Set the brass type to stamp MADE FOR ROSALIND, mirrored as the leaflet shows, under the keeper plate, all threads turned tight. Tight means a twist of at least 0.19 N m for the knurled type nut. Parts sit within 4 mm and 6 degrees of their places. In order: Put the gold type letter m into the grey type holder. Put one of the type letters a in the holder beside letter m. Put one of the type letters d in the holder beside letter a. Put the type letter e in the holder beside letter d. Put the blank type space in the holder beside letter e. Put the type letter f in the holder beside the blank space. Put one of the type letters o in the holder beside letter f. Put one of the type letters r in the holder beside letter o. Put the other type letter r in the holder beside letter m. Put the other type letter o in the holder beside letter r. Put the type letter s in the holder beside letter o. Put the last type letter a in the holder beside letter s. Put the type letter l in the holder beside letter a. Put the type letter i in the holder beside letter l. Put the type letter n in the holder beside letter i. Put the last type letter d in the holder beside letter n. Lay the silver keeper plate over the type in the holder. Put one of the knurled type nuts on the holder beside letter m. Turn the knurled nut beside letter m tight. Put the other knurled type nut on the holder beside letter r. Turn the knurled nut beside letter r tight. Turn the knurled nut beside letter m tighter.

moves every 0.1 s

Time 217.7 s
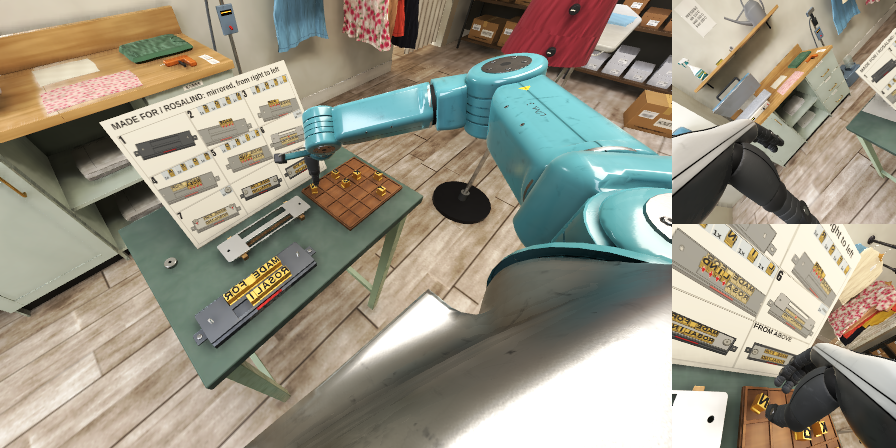C552 R484617379500600500484500599026t515527624i524567625m507568626e558547342 L363528262500600500563500422096t515512623i521394624m504394625e379529191 E462552

hold
hold
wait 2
R498503499500496500500
R497506498500492500500
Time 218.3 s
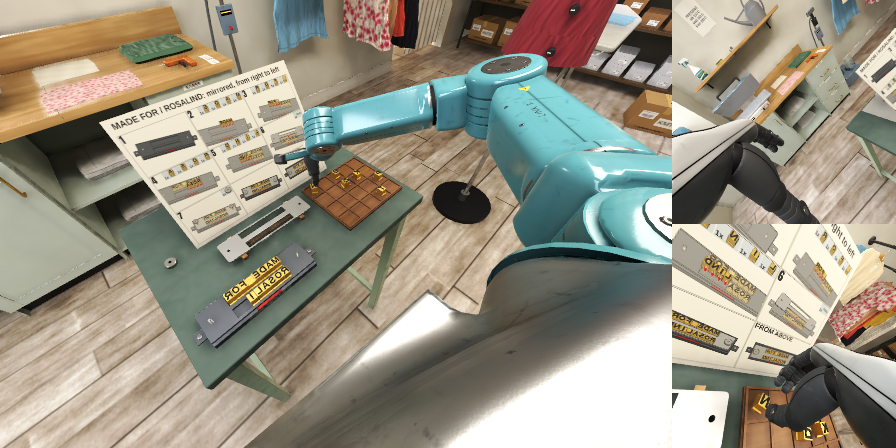C552 R484618379500600500481500598026t515527624i524567625m507568626e558548342 L363528262500600500563500422096t515512623i521394624m504394625e379529191 E462552

R498511498500493500500
R498514499500496500500
R498513499500498500500
R500510500t500502500i500499500m500496499
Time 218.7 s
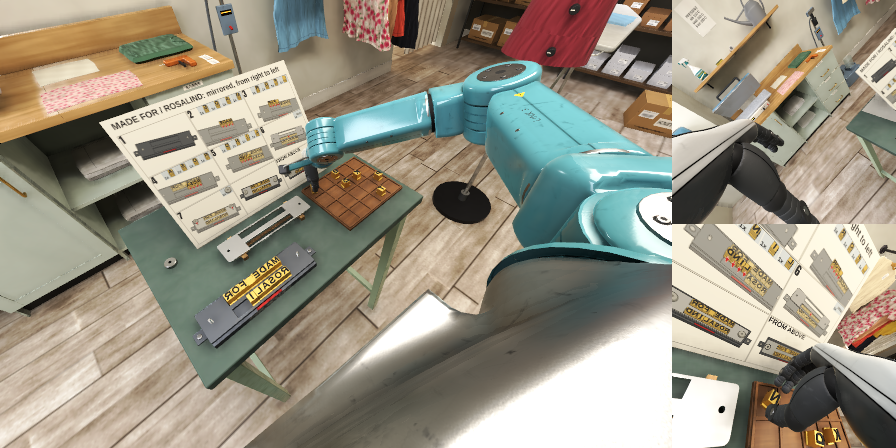C552 R483623378500600500474500597026t515527624i524567625m507568626e558550342 L363528262500600500563500422096t515512623i521394624m504394625e379529191 E462552

R500507500t500505500i500496500m500494499
R500504500
Rt500504500i500496500m500496500
Rt500504500i500496500m500496500
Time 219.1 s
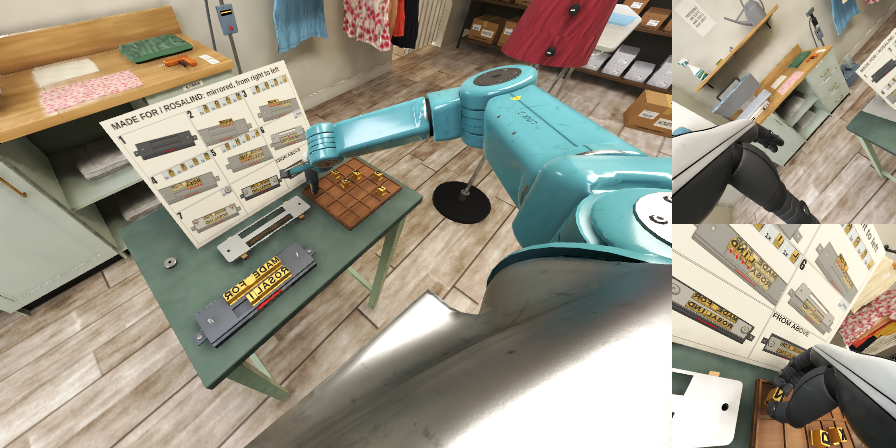C552 R483625378500600500474500597016t515531624i524563625m507562625e558551342 L363528262500600500563500422096t515512623i521394624m504394625e379529191 E462552

Rt500499500i500496500m500501500
Rt500501500i500501500m500499500
Rt500505498i500499499m500498499
Rt501510497i499498499m499496498
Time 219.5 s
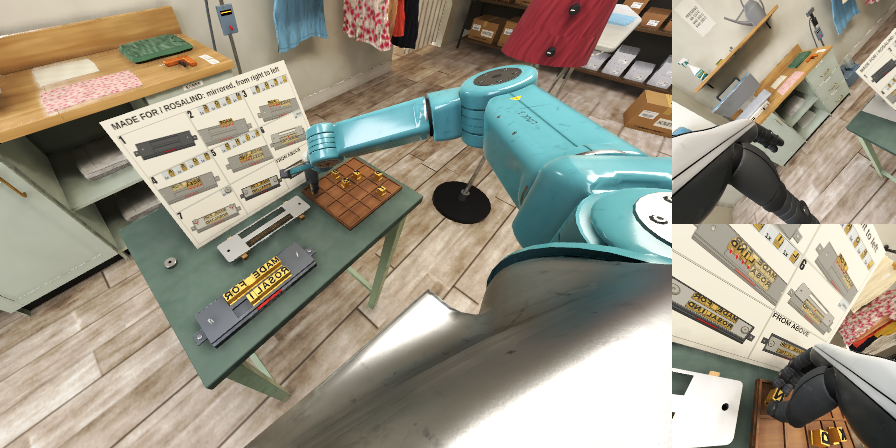C552 R483625378500600500474500597015t515532624i524562625m507562625e558551342 L363528262500600500563500422096t515512623i521394624m504394625e379529191 E462552

Rt501511497i499496499m499495498
hold
Rt500509498i499495499
hold
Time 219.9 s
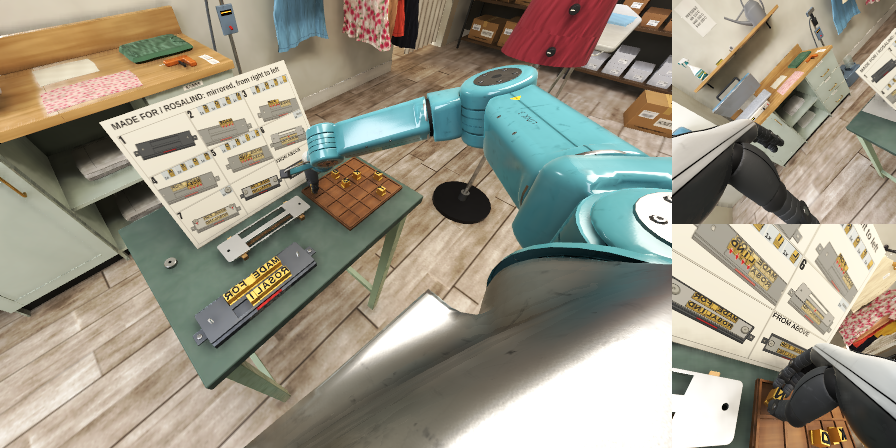C552 R483625378500600500474500597014t515533624i523562625m506561625e558551342 L363528262500600500563500422096t515512623i521394624m504394625e379529191 E462552

hold
hold
R501496500
R501491499
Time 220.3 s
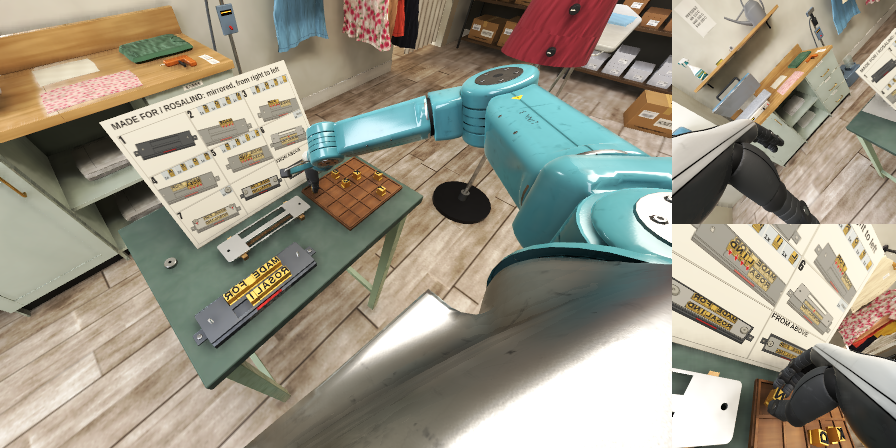C552 R484624378500600500474500597014t515533624i523562625m506561625e558551342 L363528262500600500563500422096t515512623i521394624m504394625e379529191 E462552

R500482499500499500500
R498477497500496500500e506488500
R496482490499488500500e507486500
R494490483499478499500e513492498
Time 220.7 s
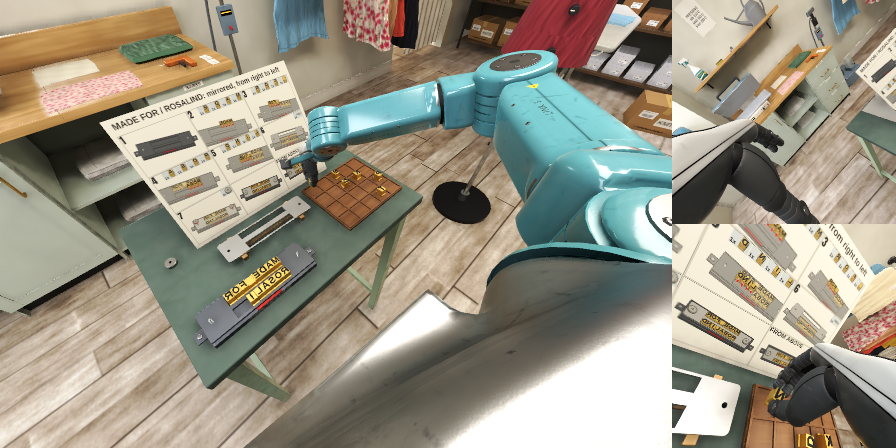C552 R482616375500600499462501593014t515533624i523562625m506561625e561546342 L363528262500600500563500422096t515512623i521394624m504394625e379529191 E462552

R491496475499467499500e515497497
R489499469498461499500e514496497
R488500467498458499500e507492499
R487500466499457499500
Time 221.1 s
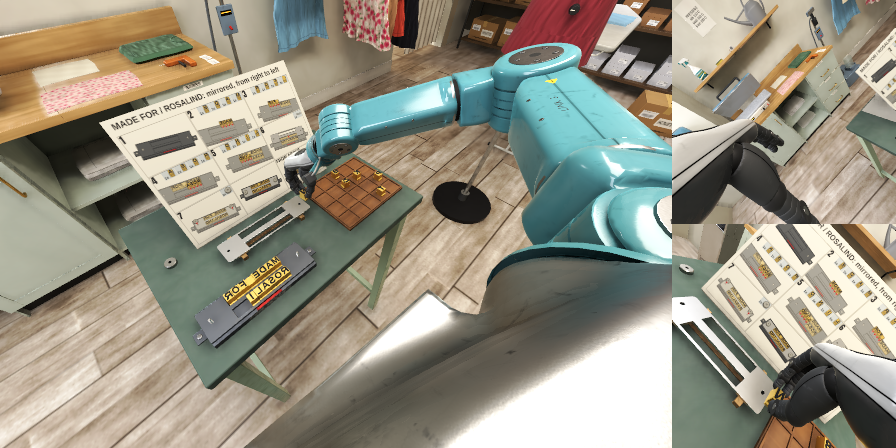C552 R478616362503600499417503556014t515533624i523562625m506561625e566544341 L363528262500600500563500422096t515512623i521394624m504394625e379529191 E462552

R487500466499457499500
R487500466499457499500
R487499467499457499500
R487500466499457498500
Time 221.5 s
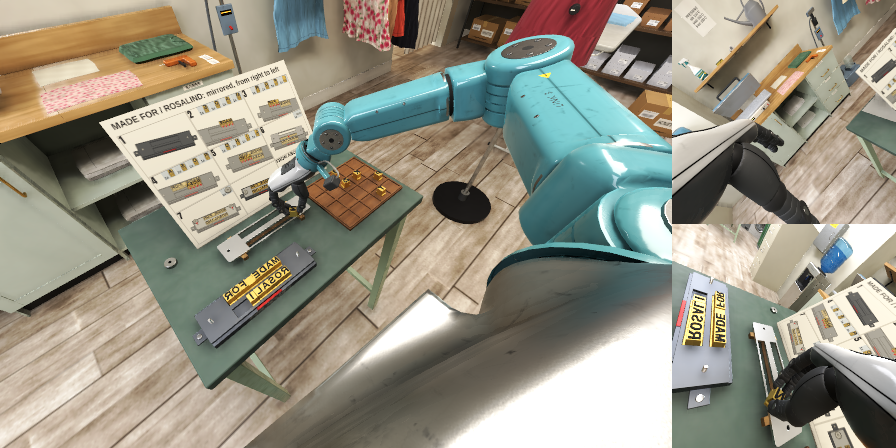C552 R473616347505600501400505496014t515533624i523562625m506561625e563542342 L363527262500600500563500422096t515512623i521394624m504394625e379529191 E462552

R487500465499457498500
R487500465500457499500
R488500466500457499500e471508502
R488500466501457498500e465506501
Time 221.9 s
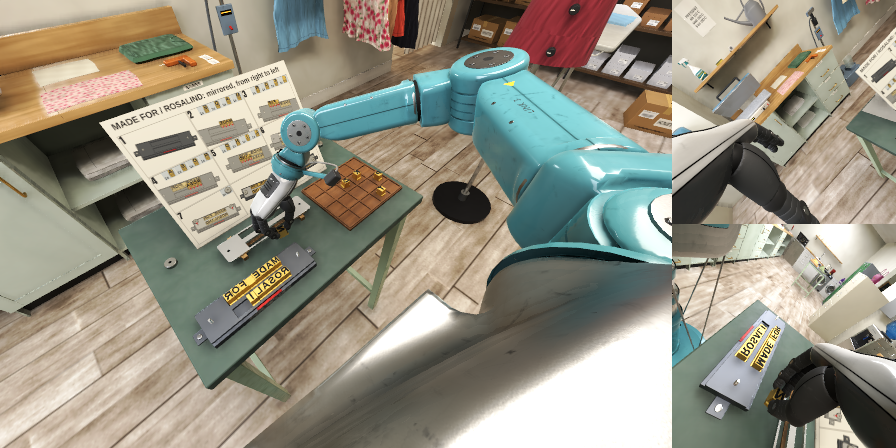C552 R468616332506600505423508437014t515533624i523562625m506561625e552546343 L363528262500600500562500422096t515512623i521394624m504394625e379530191 E462552

R488500466501457499500e462505500
R488501466501457499500e460505498
R488500467502457499500e458504495
R489500466502458499500e457503492
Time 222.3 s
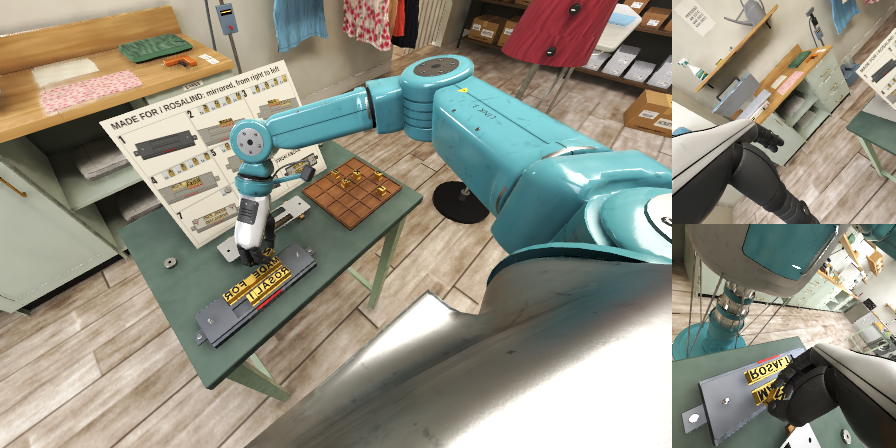C552 R463616317502599510477510403014t515533624i523562625m506561625e535548342 L363527262500600500563500422096t515512623i521394624m504394625e379529191 E462552

R489500466501458500500e456502489
R488500466501457500500e457501486
R489500467502458500500e456500483
R489500467502459500500e458500480
